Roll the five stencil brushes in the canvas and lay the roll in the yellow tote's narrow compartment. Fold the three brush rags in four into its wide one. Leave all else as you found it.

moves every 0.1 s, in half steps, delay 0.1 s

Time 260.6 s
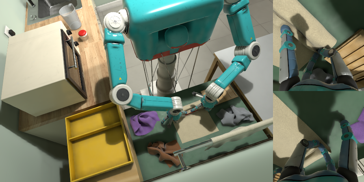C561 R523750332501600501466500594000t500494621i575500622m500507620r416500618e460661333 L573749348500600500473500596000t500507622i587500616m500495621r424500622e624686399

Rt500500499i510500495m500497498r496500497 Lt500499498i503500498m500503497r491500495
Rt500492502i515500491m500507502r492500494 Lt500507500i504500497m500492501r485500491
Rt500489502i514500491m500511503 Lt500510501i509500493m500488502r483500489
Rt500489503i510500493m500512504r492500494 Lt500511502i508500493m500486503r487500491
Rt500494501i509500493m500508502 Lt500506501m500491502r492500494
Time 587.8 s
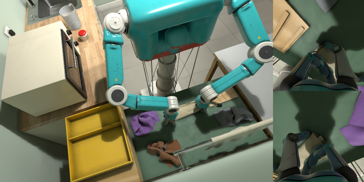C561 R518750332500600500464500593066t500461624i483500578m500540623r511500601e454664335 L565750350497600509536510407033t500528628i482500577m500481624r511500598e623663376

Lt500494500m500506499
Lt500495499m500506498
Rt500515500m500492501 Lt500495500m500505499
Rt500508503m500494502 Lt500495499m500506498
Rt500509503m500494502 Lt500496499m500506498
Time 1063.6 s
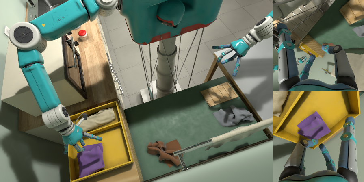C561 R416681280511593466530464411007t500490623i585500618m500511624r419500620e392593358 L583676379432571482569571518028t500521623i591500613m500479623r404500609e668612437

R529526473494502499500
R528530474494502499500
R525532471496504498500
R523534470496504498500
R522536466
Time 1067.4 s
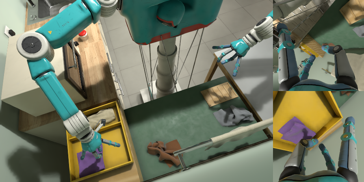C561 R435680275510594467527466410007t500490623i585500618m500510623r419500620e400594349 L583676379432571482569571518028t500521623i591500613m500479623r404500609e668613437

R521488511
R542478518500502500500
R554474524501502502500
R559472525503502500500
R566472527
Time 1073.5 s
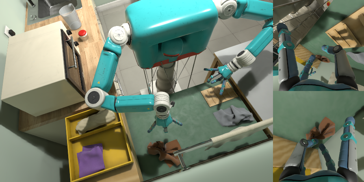C561 R507710306504597474517474405007t500490623i585500618m500510623r419500620e433662330 L583726379432571482569571518028t500521623i591500613m500479623r404500609e667667440

hold
hold
hold
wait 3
Rt500493503i501500499m500506503
Rt500471507i504500497m500531507r493500495
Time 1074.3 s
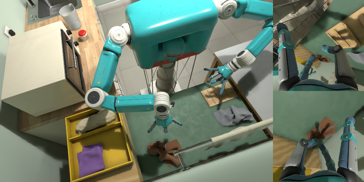C561 R507710306504597474517474405009t500489623i585500618m500511623r419500620e433662330 L583726379432571482569571518028t500521623i591500613m500479623r404500609e667667440

Rt500446503i507500495m500550503r488500492
Rt500450499i507500494m500548500
Rt500464494i507500494m500534496
Rt500483495m500523494
Rt500491497i503500497
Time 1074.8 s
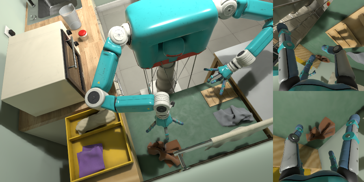C561 R507710306504597474517474405116t500433625i591500613m500562627r410500614e433662330 L583726379432571482569571518028t500521623i591500613m500479623r404500609e667667440

Rr497500497
Rt500499499i506500495m500503498r494500495
R504504496502506500500t500510499i506500495m500492499
R510512488506514500500t500512500m500489500
R514520482508518498500t500512500m500488500
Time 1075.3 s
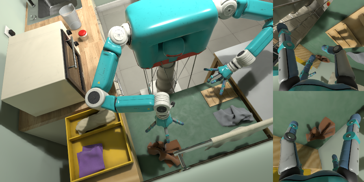C561 R507711305504597476513475404122t500432624i594500610m500567623r405500610e435663329 L583726379432571481569571518028t500521623i591500613m500479623r404500609e667667440

R514522478508522498500t500509500m500489500r499500499
R514524478508524498500t500507500m500489500
R516526478510526498500t500505500m500489500
R516530476510528498500t500505500m500489500
R516534476510530498500t500506500m500489500
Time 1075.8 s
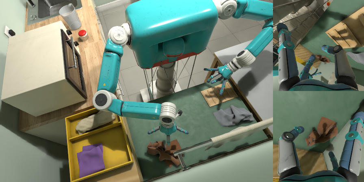C561 R512718299500599484491484402092t500445624i596500609m500551623r404500609e443668329 L583726379432571481569571518028t500521623i591500613m500479623r404500609e667667440

R516536476512532498500t500507500m500488500
R514536474512532496500t500508500m500488500
R512538474510530496500t500508500m500488500
R508542478508526498500t500508500m500488500
R508542480506518498500t500510500m500487500
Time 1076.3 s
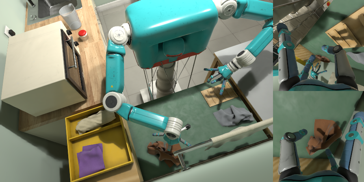C561 R516730292499600495462495408065t500456624i596500609m500535623r404500609e454673330 L583726379432571481569571518028t500521623i591500613m500479623r404500609e667667440

R506544478504512498500t500512500m500487500
R504542482504510500500t500512500m500487500
R504538486502510500500t500513500m500488500
R504530492502508500500t500513499m500494499
R500524498t500513499m500495499
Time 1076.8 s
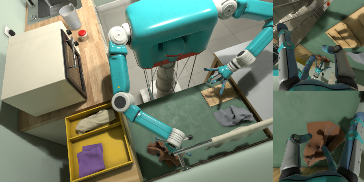C561 R517742287500600500451500413031t500473624i596500609m500518624r404500609e462677332 L583726379432571481569571518028t500521623i591500613m500479623r404500609e667667440

R500520498500502500500t500505499m500496498
R500516500t500504498i499500501m500489496r502500501
R500510502t500503500i500500499m500499500r500500499
R500508502t500503501r499500499
R500506500r498500499
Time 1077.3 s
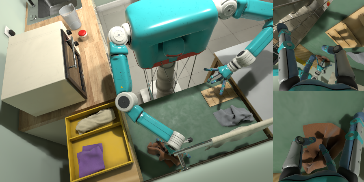C561 R517747287500600500450500414014t500484623i595500610m500511622r405500609e464678333 L583726379432571482569571518028t500521623i591500613m500479623r404500609e667667440

Rt500501500m500499500
Rt500507497i501500499m500488495r503500503
Rt500501500i503500497m500499500r501500501
Rt500505498i502500498m500495497r501500501
Rt500498502i502500498m500507503r499500499
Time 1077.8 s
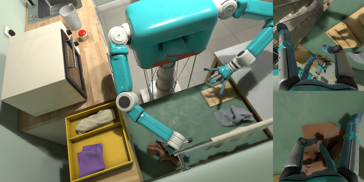C561 R517748286500600500450500413006t500488622i592500612m500508620r404500609e464679333 L583726379432571482569571518028t500521623i591500613m500479623r404500609e667667440

Rt500499501
R498496502i502500498
Ri502500498
R500496502
hold
Ri504500497
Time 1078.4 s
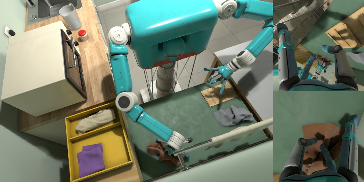C561 R517747287500600500450500413013t500487623i590500614m500513623r405500610e464679333 L583726379432571482568571518028t500521623i591500613m500479623r404500609e667668440

R500498500
R500504502
R500508504i503500497
R500510504i503500497
R500510502i503500497
R498510502i502500498
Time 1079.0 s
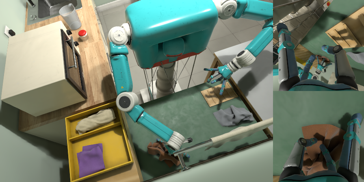C561 R517750287500600501450500413014t500486623i593500612m500513623r405500610e465680333 L583726379432571482569571518028t500521623i591500613m500479623r404500609e667667440

R498510502
hold
Ri502500498
Ri502500498
Ri502500498m500501500
R500500506
R498500522500496500500
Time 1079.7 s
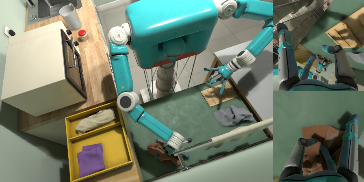C561 R517751287500600500450500413013t500487623i590500613m500513623r405500610e465680334 L583726379432571481569571518028t500521623i591500613m500479623r404500609e667668440

R498498538500492500500e466508502
R497498548500490500500t500499501e462508502
R497498554500490498500t500498501
R497500560500488500500
R495500566500486500500
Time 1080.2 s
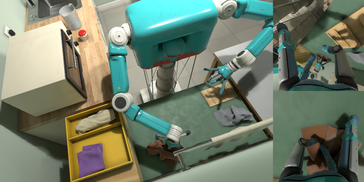C561 R517751298500600500457500410013t500487623i590500614m500514623r405500610e455683335 L583726379432571482568571518028t500521623i591500613m500479623r404500609e667668440

R495498572502486500500
R497500574502486500500m500500501
R497500572500486500500t500497501
R495500568500486500500
R491504566502486500500t500499500e484510508
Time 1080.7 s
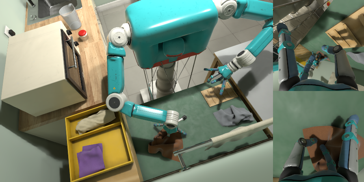C561 R516751317500600499470499405016t500485624i590500614m500514624r405500610e447687337 L583726379432571481568571518028t500521623i591500613m500479623r404500609e667667440

R491510562504488500500t500501499m500500499e488510508
R490500474500506500500e504500500
hold
R488500460500510500500t500501500
hold
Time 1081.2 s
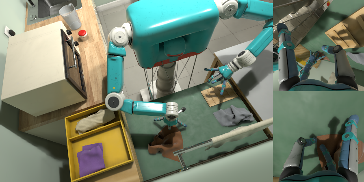C561 R517750322500600498475498403015t500486623i590500614m500514623r405500610e447687337 L583726379432571481568571518028t500521623i591500613m500479623r404500609e667668440

R494498484
hold
hold
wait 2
E498499
E483495
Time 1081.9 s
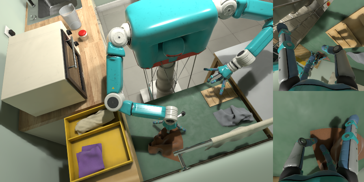C561 R516750318500600498471498404014t500486623i590500614m500514623r405500610e447686337 L583725379432571481569571518028t500521623i591500613m500479623r404500609e667668440

E455486
E422475
E397467
E388465
E398468
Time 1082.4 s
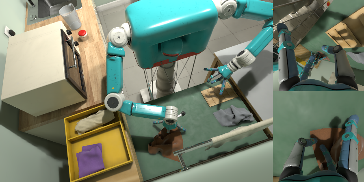C561 R516750318500600498471498404014t500486623i590500614m500514623r405500610e447686337 L583725379432571481569571518028t500521623i591500613m500479623r404500609e667668440

E427477
hold
hold
hold
hold
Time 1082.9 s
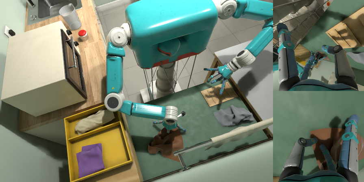C561 R516750318500600498471498404014t500486623i590500614m500514623r405500610e447686337 L583726379432571481569571518028t500521623i591500613m500479623r404500609e667668440

hold
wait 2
Re501492494
Re501468482
Re503446470
Re507440470
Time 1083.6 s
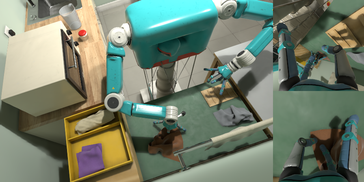C561 R516750318500600498472498404014t500486623i590500614m500514623r405500610e447680333 L583725379432571482569571518028t500521623i591500613m500479623r404500609e667667440

Re511442472
Re516442475
R501498502502500499500e519442478
Re523440480
Re529442483
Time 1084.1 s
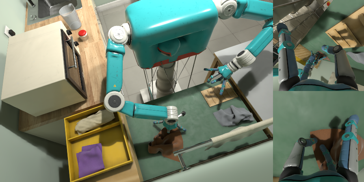C561 R516751318501600498471499404014t500486623i590500614m500514623r405500610e452663327 L583726379432571481569571518028t500521623i591500613m500479623r404500609e667667440

Re535444486
R498496501e533450490
Re524470495
hold
hold
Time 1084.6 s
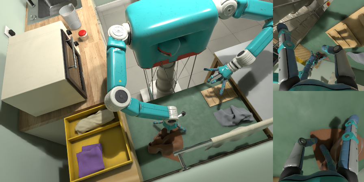C561 R516750318501600498471499404014t500486623i590500614m500514623r405500610e458653324 L583726379432571481568571518028t500521623i591500613m500479623r404500609e667668440

R502492499
R504488495
R508490484
R510496477
R511498474
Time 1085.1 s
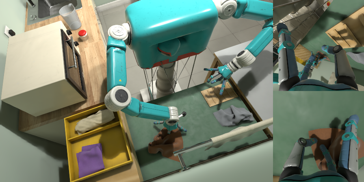C561 R518749315501600499471499404014t500486623i590500614m500514623r405500610e459653324 L583726379432571481569571518028t500521623i591500613m500479623r404500609e667667440

R511498474
R507502482
R502508493
R500510497
R500508500
